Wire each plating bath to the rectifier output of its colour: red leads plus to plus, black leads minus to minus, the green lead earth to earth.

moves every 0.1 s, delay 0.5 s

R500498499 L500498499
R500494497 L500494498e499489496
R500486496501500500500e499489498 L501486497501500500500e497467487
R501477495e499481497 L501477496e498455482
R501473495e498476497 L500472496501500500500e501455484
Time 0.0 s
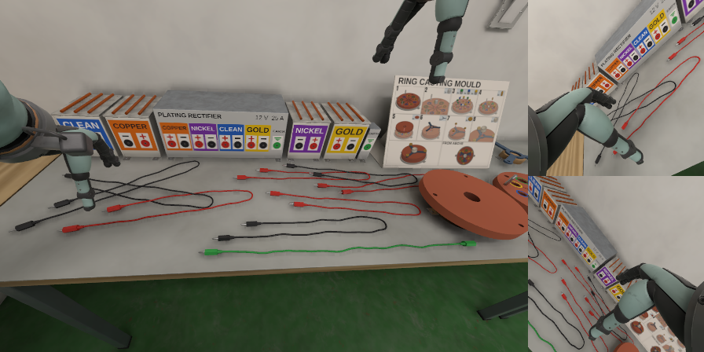C541 R546511324500600500480500598081t513490603i518589604m503590605e607505271 L438557312500600500520500402081t513510603i518411604m503410605e383544255 E488523

R501472497e497475497 L500471498e503459487
R500476500e497477498 L500476500e504466490
R499480502e497478498 L499480501e504470492
R499484503e498480499 L499484501e504474493
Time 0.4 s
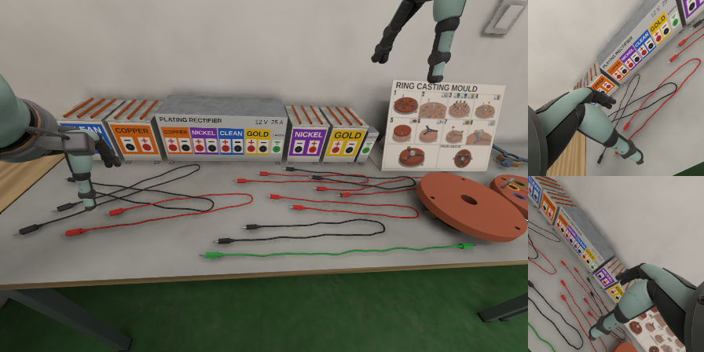C540 R545510325500600501480499598081t513490603i518589604m503590605e607506272 L438557313500600500520501402081t513510603i518411604m503410605e382540254 E488523

R499489503e500483499 L500489501499500500500e504478494
R499496502500500500500 L500496500e502487497
hold
R500500500 L500500500
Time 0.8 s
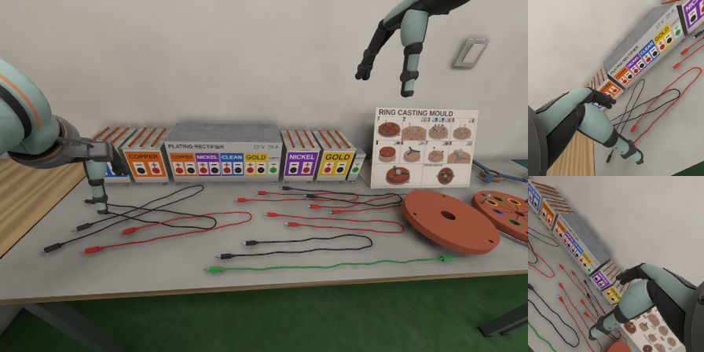C536 R543513334500600501480499598081t513490603i518589604m503590605e604508279 L436560322500600501520501402081t513510603i518411604m503410605e381533255 E488523

R500497500500500500500
hold
hold
R499497496500500501500
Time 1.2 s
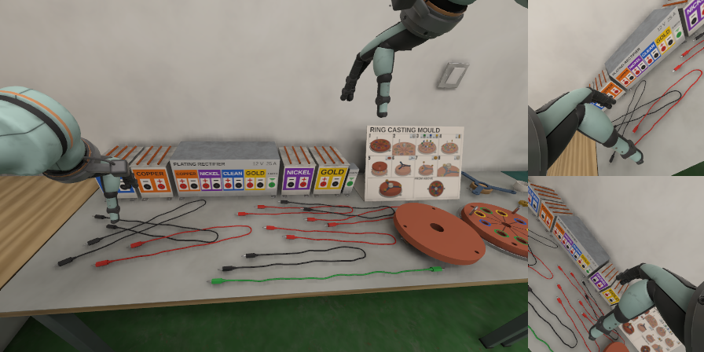C534 R542519339500600500480500598081t513490603i518589604m503590605e603511283 L435565327499600500520500402081t513510603i518411604m503410605e381534258 E488523

R496499497500499503500
R493500497499499506500e501501500
R489500496498498509500e502501499
R485500493497498513500e503502499
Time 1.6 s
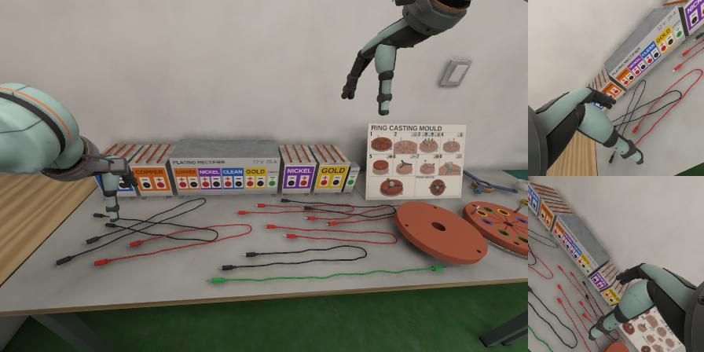C534 R542518339500600500480500598081t513490603i518589604m503590605e603510282 L435565326500600500520500402081t513510603i518411604m503410605e382533257 E488523

R481500490495498516500e504504499
R477498488494498520500e505505499
R473495486491498525500e506506498
R471491483488499529500e507505496
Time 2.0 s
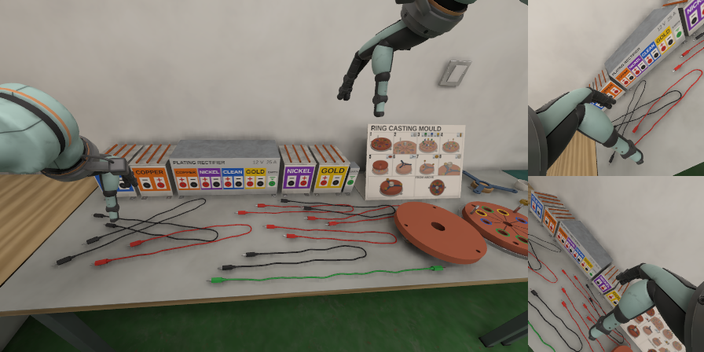C534 R539519338492600498478500597081t513490603i518589604m503590605e604511282 L435565326500600500520500402081t513510603i518411604m503410605e382533257 E488523

R470485480485500533500e508507496
R471477478480502537500e509507495
R474470479475504541500e509507494
R480462482470505544500e510508493
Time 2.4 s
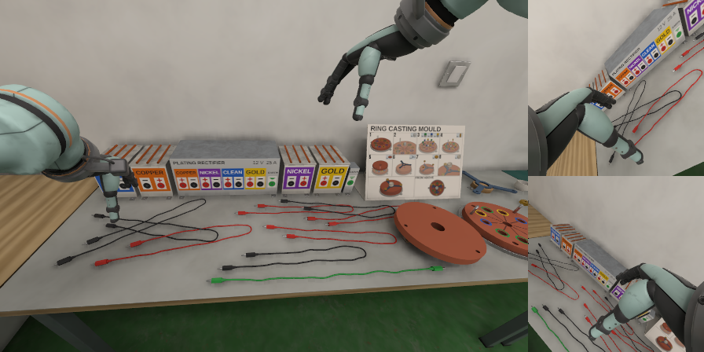C534 R529519334467594490475501597081t513490603i518589604m503590605e605513282 L435565326500600500520500402081t513510603i518411604m503410605e382534257 E488523

R489455488465506546500e510509493
R499451497460508547500e510509493
R511452508455509548500e510508492
R524455520451510549500e509507491
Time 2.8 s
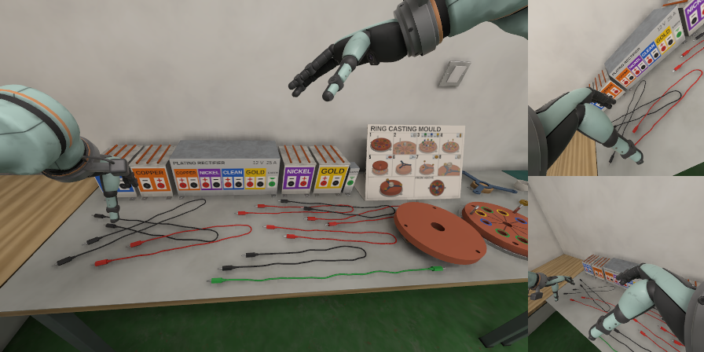C534 R513508324420552469473516595081t513490603i518589604m503590605e610516278 L435565326500600500520500402081t513510603i518411604m503410605e382533257 E488523

R536463532448511550500
R546476541446511551500
R555490547445511551500
R559506547445511550500
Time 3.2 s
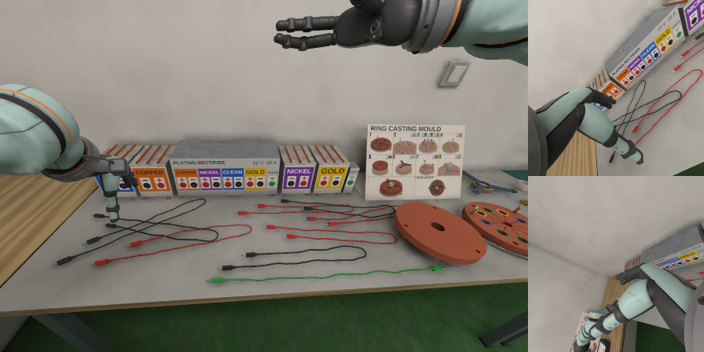C534 R511489322407479470463543583081t513490603i518589604m503590605e613518275 L435565326500600500520500402081t513510603i518411604m503410605e382534257 E488523

R560523543447512549500
R557539535449514548500
R552550525451515546500
R545557513453516543500
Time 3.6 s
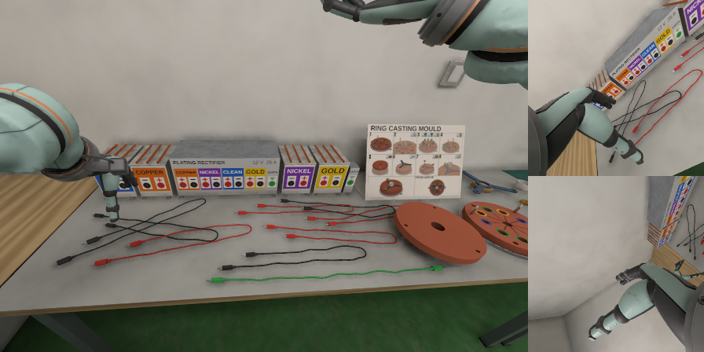C534 R530473340451418529433557548081t513490603i518589604m503590605e618521271 L435565326500600500520500402081t513510603i518411604m503410605e382533257 E488523

R537561502455517539500
R529559491458518535500
R523554483462518531500
R517548479465518528500
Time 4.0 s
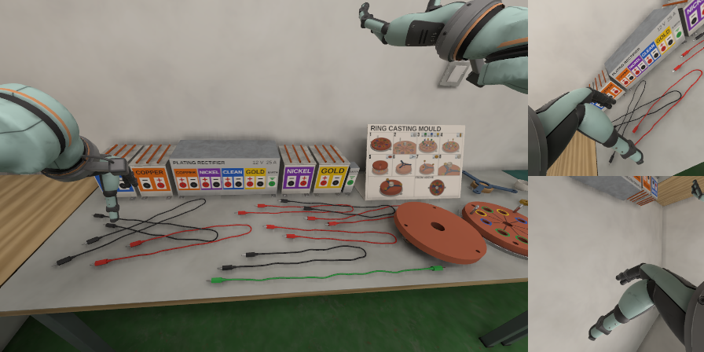C534 R557488360516456588407523529081t513490603i518589604m503590605e621523266 L435565326499600500520500402081t513510603i518411604m503410605e381533257 E488523

R513541477468517524500
R509534477472516521500
R506526478476514519500
R504519481479512516500
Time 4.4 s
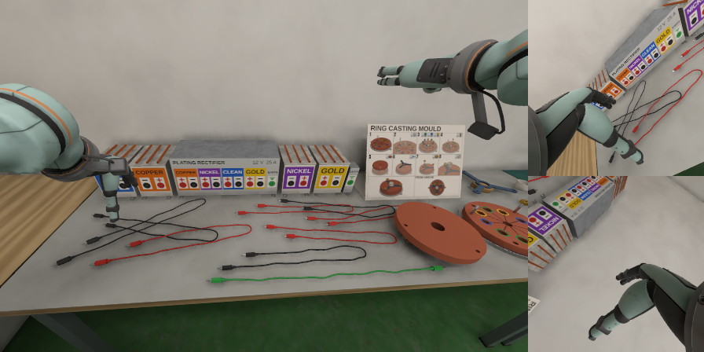C534 R574518359544534583413493549081t513490603i518589604m503590605e623525262 L435565326499600500520500402081t513510603i518411604m503410605e381533257 E488523

R503513484483511513500
R501508487487509510500
R500505490491506507500
R500502493495503504500
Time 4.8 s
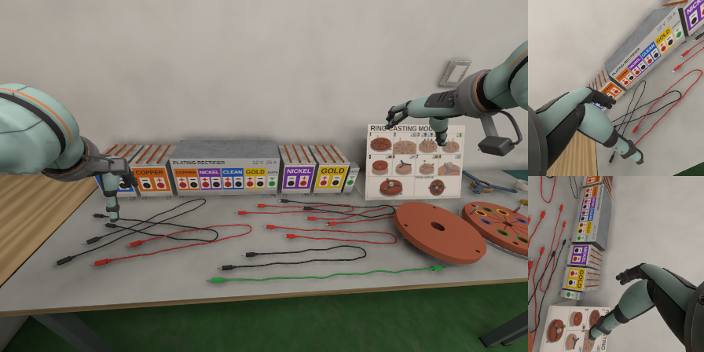C534 R579537348539580546431492572081t513490603i518589604m503590605e624525260 L435565326499600500520500402081t513510603i518411604m503410605e381533257 E488523

R500499497498501502500
hold
hold
hold
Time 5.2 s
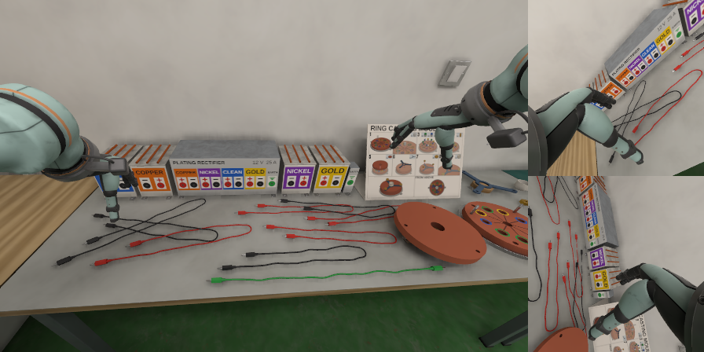C534 R580544341527594520444499583081t513490603i518589604m503590605e624526259 L435565326499600500520500402081t513510603i518411604m503410605e381533257 E488523

hold
R499498498
R499497497
hold
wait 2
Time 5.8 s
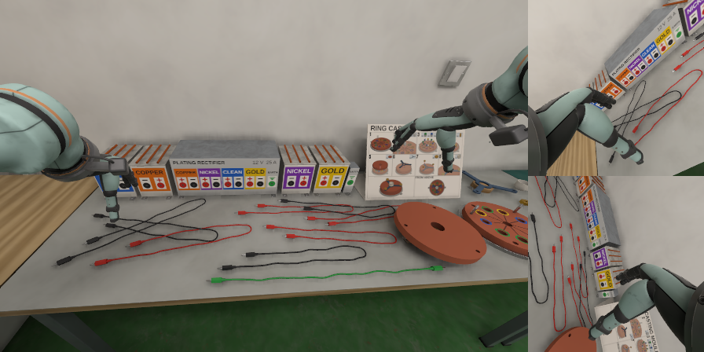C534 R580544340524596516446500584081t513490603i518589604m503590605e624526259 L435565326499600500520500402081t513510603i518411604m503410605e381533257 E488523

Lm500501500
Li498500500m500516499
Li497500500m500537488
Li496500500m501547468
Li497500500m502536463
hold
